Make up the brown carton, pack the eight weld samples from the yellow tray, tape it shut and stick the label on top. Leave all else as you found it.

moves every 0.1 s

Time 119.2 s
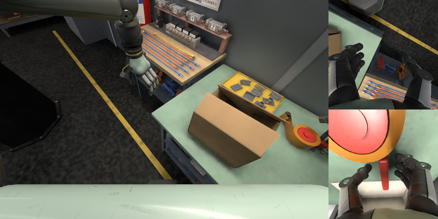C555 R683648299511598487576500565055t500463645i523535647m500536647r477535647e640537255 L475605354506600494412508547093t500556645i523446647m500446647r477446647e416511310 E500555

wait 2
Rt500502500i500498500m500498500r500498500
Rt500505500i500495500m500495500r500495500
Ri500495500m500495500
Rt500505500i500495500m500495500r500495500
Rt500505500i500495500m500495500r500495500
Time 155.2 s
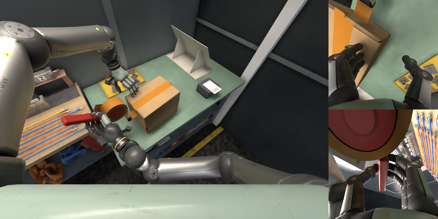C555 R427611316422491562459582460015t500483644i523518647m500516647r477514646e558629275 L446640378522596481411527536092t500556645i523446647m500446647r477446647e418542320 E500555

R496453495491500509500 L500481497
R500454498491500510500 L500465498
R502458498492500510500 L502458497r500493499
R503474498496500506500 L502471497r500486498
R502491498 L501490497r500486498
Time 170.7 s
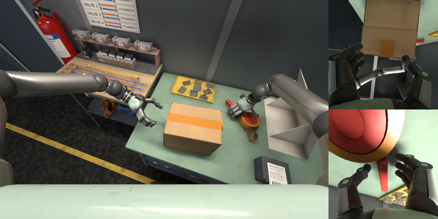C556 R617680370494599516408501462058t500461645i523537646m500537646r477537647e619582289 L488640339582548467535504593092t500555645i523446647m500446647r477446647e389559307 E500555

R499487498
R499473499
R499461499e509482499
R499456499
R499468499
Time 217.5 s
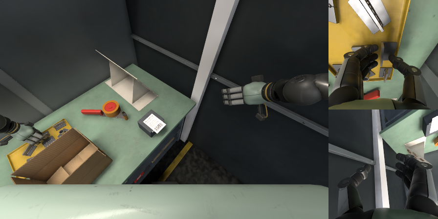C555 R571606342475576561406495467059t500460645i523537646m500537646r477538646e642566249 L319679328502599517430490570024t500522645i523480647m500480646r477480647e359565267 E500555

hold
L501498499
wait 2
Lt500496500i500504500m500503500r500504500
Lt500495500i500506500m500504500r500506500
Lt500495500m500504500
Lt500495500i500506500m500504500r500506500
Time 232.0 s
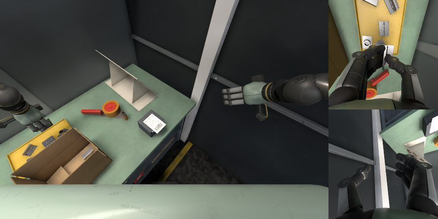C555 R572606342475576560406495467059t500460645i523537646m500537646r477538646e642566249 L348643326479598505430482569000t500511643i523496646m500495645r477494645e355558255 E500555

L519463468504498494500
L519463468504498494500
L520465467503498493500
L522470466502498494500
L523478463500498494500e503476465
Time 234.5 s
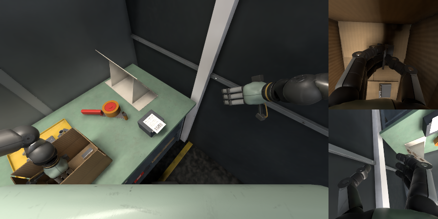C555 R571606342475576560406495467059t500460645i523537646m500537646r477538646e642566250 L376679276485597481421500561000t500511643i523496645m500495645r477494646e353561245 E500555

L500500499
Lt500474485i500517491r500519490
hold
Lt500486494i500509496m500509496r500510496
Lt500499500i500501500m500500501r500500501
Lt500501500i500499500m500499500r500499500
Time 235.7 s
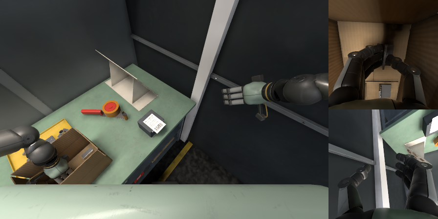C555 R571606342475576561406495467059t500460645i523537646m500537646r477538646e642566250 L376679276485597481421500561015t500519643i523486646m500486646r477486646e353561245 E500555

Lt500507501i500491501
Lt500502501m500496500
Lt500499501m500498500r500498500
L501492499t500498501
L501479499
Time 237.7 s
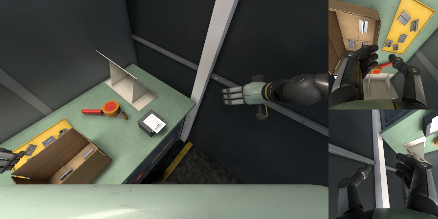C555 R572606342475576561406495467059t500460645i523537646m500537646r477538646e642567250 L355623286498596528412485545024t500522645i523480647m500480646r477480646e367520199 E500555

L458505520508489500500
L461512519503490501500
L463521519498491502500
L466528517493491502500
L467532517490492503500
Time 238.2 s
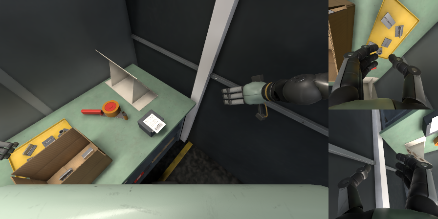C555 R572606342475576561406495467059t500460645i523537646m500537646r477538646e642567250 L334634296491596525406484529024t500522645i523480647m500480646r477480646e359528211 E500555

L468533518488492503500
L468534518487492503500
L468533517488492504500
L469534517488492504500
L471531516488492503500
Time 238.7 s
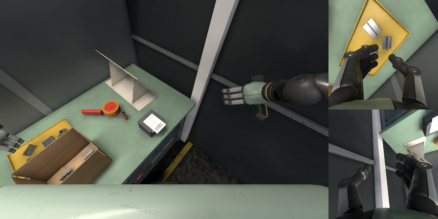C555 R572606342475576561406495467059t500460645i523537646m500537646r477538646e642566250 L316653305485599501403485518024t500522645i523480647m500480646r477480646e353549239 E500555

L475527514490493503500
L478524512491494503500
L486515507493496502500e512524541
L496505503
hold
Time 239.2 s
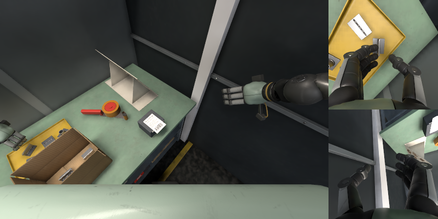C555 R572606342475576560406495467059t500460645i523537646m500537646r477538646e642566249 L308662309483598489402484513024t500522645i523480647m500480646r477480646e357565260 E500555

hold
hold
hold
L502516499500498500500
L504531499500497500500
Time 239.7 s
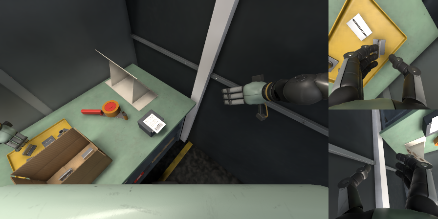C555 R572606342475576560406495467059t500460645i523537646m500537646r477538646e642566250 L309667309483598488402484511024t500522645i523480647m500480646r477480646e357567261 E500555

L503534499
L501529499501500500500
L501520498
L501512498
L501505499
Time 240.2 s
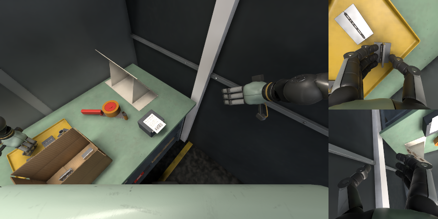C555 R572606342475576561406495467059t500460645i523537646m500537646r477538646e642566249 L309679309483598489402484510024t500522645i523480647m500480646r477480646e361574266 E500555

hold
hold
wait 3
L501498499
L501498498
hold
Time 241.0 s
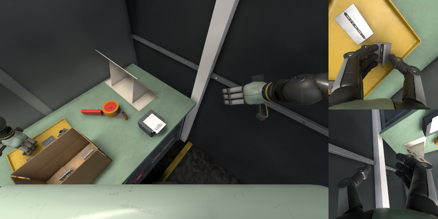C555 R572606342475576560406495467059t500460645i523537646m500537646r477538646e642566249 L309679309483598489402484510024t500522645i523480647m500480646r477480646e361574265 E500555

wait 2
Lt500496500i500503500m500503500r500503500
Lt500494500i500505500m500504500r500505500
Lm500504500
Lt500494500i500505500m500504500r500505500
Lt500495500i500505500m500504500r500505500
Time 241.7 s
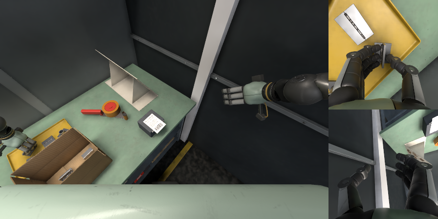C555 R572606342475576561406495467059t500460645i523537646m500537646r477538646e642566249 L309679309483598489402484510013t500516645i523486647m500485646r477486647e361574265 E500555

Lt500495500i500505500m500504500r500505500
Lt500495500i500505500m500504500r500505500
Lt500495500i500505500m500504500r500505500
Lt500499500i500505500m500504500r500505500
Li500505500m500505500r500500499
Li500500499m500505500r500500499
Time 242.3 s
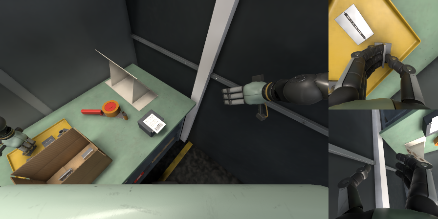C555 R571606342475576561406495467059t500460645i523537646m500537646r477538646e642566249 L309679309483598489402484510004t500512646i523492647m500491647r477491647e361574265 E500555

Li500500499m500505500
L501499499t500485493i500507496m500505497r500508497
Lt500473485i500515494m500512494r500515494
Lt500465477i500519491m500517490r500519491
Lt500467478r500518492
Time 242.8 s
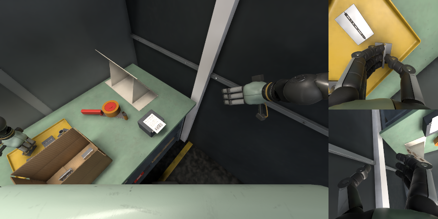C555 R572606342475576560406495467059t500460645i523537646m500537646r477538646e642566249 L309679309483598489402484510000t500510645i523494646m500493646r477492646e361574265 E500555

L501494499
L500486499
L503473497t500469479
L509460495501502499500
L517454490503504498500
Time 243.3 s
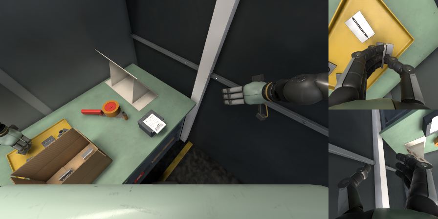C555 R572606342475576560406495467059t500460645i523537646m500537646r477538646e643566249 L311669308484598490402485511000t500509644i523494646m500493646r477492646e357567259 E500555

L526455485504506497500
L531458483504507496500
L532459482504508496500t500470481r500519491
L533459482505508496500
L533460482505508496500
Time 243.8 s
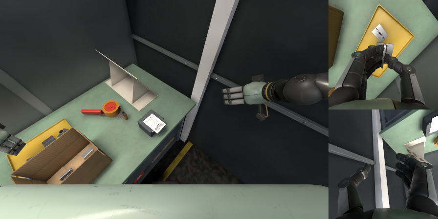C555 R572606342475576560406495467059t500460645i523537646m500537646r477538646e642566250 L326646300488599499403488523000t500509644i523494646m500493646r477492646e353546236 E500555

L533460483505508495500
L532460483504508495500e507477465
L533462483504508496500
L534467482503509496500
L538476480501510497500
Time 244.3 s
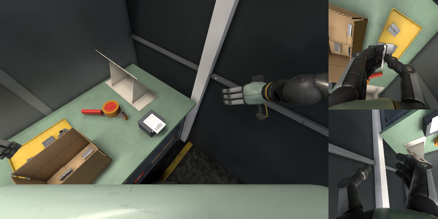C555 R572606342475576561406495467059t500460645i523537646m500537646r477538646e642567250 L344627291495600508408492538000t500509644i523494646m500493646r477492646e357532217 E500555

L542485479499510498500i500519490r500519490e510482480
L545492478498511498500e511479487
L546497477497512498500e509484490
L546504477495511499500e503495496
L544512478494509500500
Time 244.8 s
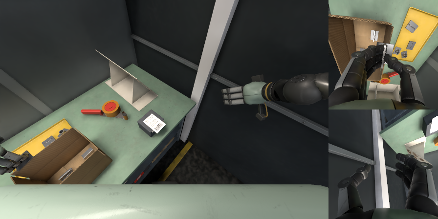C555 R571606342475576560406495467059t500460645i523537646m500537646r477538646e642567250 L367623279498600504417496556000t500509644i523494646m500493646r477492646e361524209 E500555

L537523481494507500500
L529534485495504500500
L520542490495502502500
L513548493493501504500
L509550495491500506500
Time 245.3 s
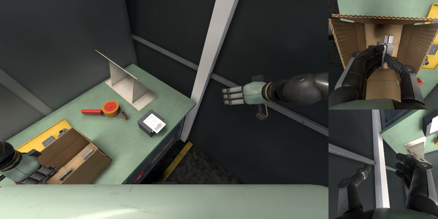C555 R572606342475576560406495467059t500460645i523537646m500537646r477538646e642567250 L381644272494600492422500562000t500509644i523494646m500493646r477492646e355533224 E500555

L508549496491500508500
L510549494492500507500t500471482i500520490r500520490
L513548491496500504500
L511542491499500502500
L505534494
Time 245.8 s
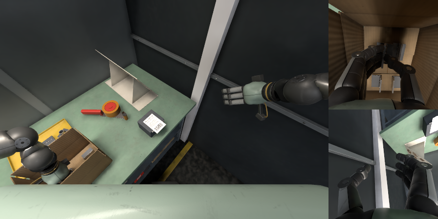C555 R571606342475576561406495467059t500460645i523537646m500537646r477538646e642566249 L387670268485597481421500562000t500509644i523494646m500493646r477492646e353557243 E500555

L501524498
L500514500
L500506500
hold
hold
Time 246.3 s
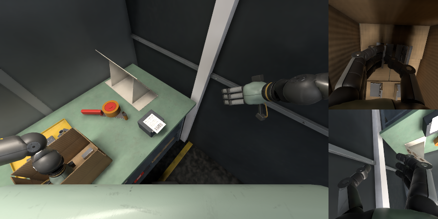C555 R571606342475576560406495467059t500460645i523537646m500537646r477538646e642566250 L387678268485597481421500562000t500509644i523494646m500493646r477492646e353562245 E500555

hold
hold
L500501499t500485493i500511495m500509496r500510496
Lt500500499i500501500m500501500r500501500
Lt500501500i500499500m500499500r500499500
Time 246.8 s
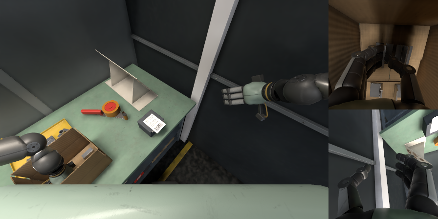C555 R571606342475576560406495467059t500460645i523537646m500537646r477538646e642566250 L387678268485597481421500562000t500511645i523494646m500493646r477492646e353562245 E500555

hold
Li500499500m500499500r500499500
Lt500500499i500499500m500499500r500499500
Lt500504500i500495500m500494500r500494500
Lt500509500i500489500m500491500r500490500
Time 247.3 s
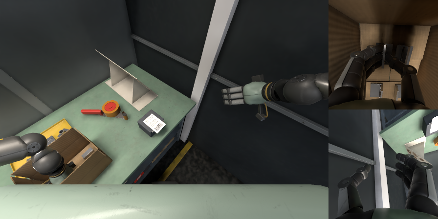C555 R571606342475576560406495467059t500460645i523537646m500537646r477538646e642567250 L387678268485597481421500562005t500513644i523491647m500490647r477490646e353562245 E500555

Lt500513500i500487500m500488500r500488500
Lt500513500i500487500m500488500r500488500
Lt500513500i500488500m500488500r500489500
Lt500510500i500490500m500489500r500490500
hold
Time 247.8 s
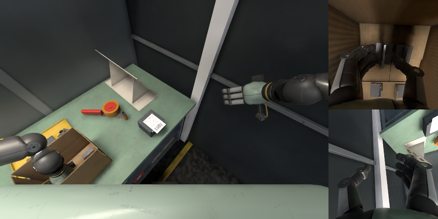C555 R571606342475576561406495467059t500460645i523537646m500537646r477538646e642566250 L387678268485597481421500562039t500529645i523473647m500473647r477473646e353562245 E500555

Lm500496500
hold
hold
L501492499
L501479499
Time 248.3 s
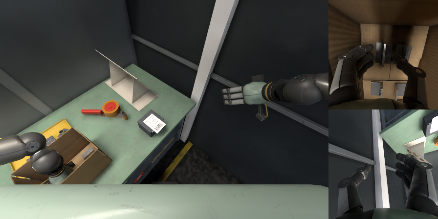C555 R571606342475576560406495467059t500460645i523537646m500537646r477538646e642566250 L387676268485597481421500562046t500533645i523470647m500469647r477469646e353561245 E500555

L496466502
L489457507
L487453509502500498500
L489450507506500495500e501457464
L492449503509500493500e507451455
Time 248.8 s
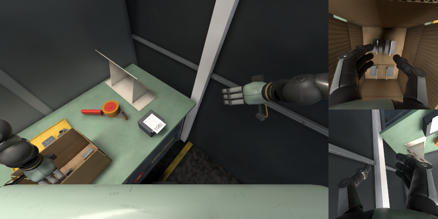C555 R571606342475576560406495467059t500460645i523537646m500537646r477538646e642566249 L382652272490599488421499562046t500533645i523469647m500469647r477469646e353544234 E500555

L496449500510499492500e513452449
L496450503509499493500
L494453509508500496500
L490461517509499498500
L486471523513498497500
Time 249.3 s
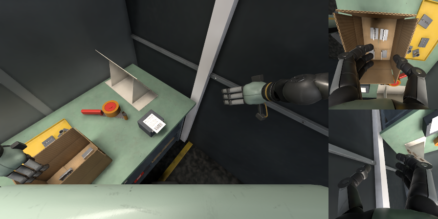C555 R571606342475576560406495467059t500460645i523537646m500537646r477538646e642567250 L378627278498600505420495560046t500533645i523469647m500469647r477469646e360526212 E500555

L481481528515496496500
L477488533515493496500
L475494539515492496500
L474498543515491495500e495514502
L475503542512491496500e491518510
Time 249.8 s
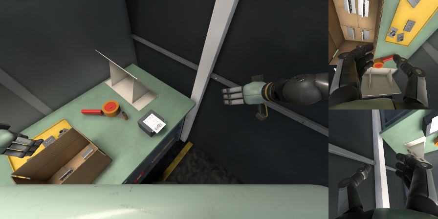C555 R572606342475576561406495467059t500460645i523537646m500537646r477538646e642567250 L366623300504595532412488546046t500533645i523469647m500469647r477469646e361528206 E500555

L476508539508491497500
L478517536502492498500
L481527531495493499500
L483535530491494500500
L485539529488494501500
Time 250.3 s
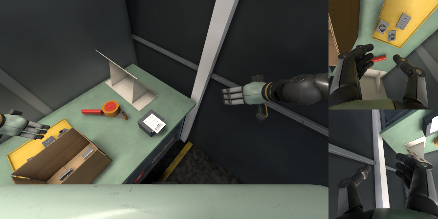C555 R572606342475576561406495467059t500460645i523537646m500537646r477538646e642567250 L354637318502596527407492535046t500533645i523469647m500469647r477469646e354540226 E500555

L485541527487494501500
L485541527487494501500
L486540526487494501500
L487541526486494501500e517542568
L490531520489496501500e519528556
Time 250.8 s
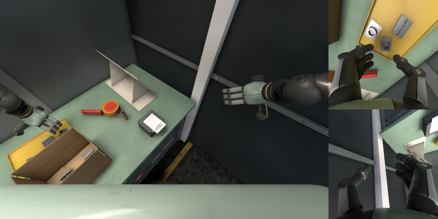C555 R572606342475576561406495467059t500460645i523537646m500537646r477538646e642566249 L347660333501600503403501525046t500533645i523469647m500469647r477469646e357563259 E500555

L495513511495498502500e511510531
Le503502509
hold
hold
L499515500500500500500
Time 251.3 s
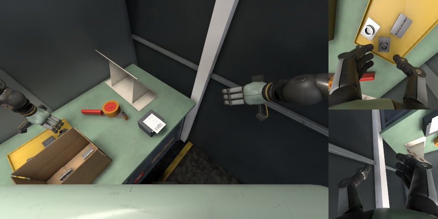C555 R571606342475576561406495467059t500460645i523537646m500537646r477538646e642566250 L345662334500600500403500524046t500533645i523469647m500469647r477469646e359566267 E500555

L497531502
L498536501
L499529499
L500520498
L501511498
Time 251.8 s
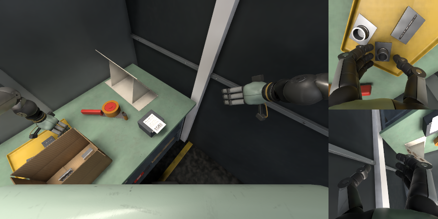C555 R571606342475576561406495467059t500460645i523537646m500537646r477538646e642566249 L345678334500600500403500524046t500533645i523469647m500469647r477469646e363573271 E500555

L501505499
hold
hold
hold
Lt500499500i500502500m500502500r500501500
Lt500495500i500506500m500505500r500505500
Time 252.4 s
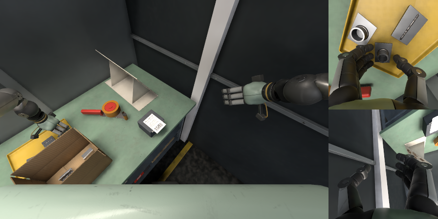C555 R571606342475576560406495467059t500460645i523537646m500537646r477538646e642566249 L345679334500600500403500524045t500533645i523470647m500470647r477469646e363574271 E500555

hold
Lt500495500i500506500m500505500r500505500
Lt500495500i500506500m500505500r500505500
Lt500495500i500506500m500505500r500505500
Lt500495500i500506500m500505500r500505500
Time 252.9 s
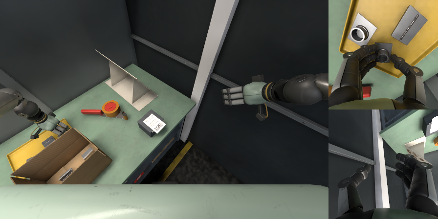C555 R571606342475576560406495467059t500460645i523537646m500537646r477538646e642566249 L345679334500600500403500524030t500525645i523479647m500477647r477477646e363574271 E500555

Lt500495500i500506500m500505500r500505500
Lt500495500i500506500m500505500r500505500
Lt500495500i500506500m500500499r500505500
Lt500501500i500506500m500499500r500505500
Lt500501500i500506500r500505500
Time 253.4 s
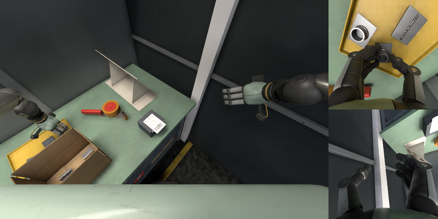C555 R571606342475576560406495467059t500460645i523537646m500537646r477538646e642566249 L345679334500600500403500524026t500522645i523488647m500479647r477484646e363574271 E500555

Li500506500r500505500
Li500506500r500505500
Li500505500r500505500
Lr500505500
Lr500505500
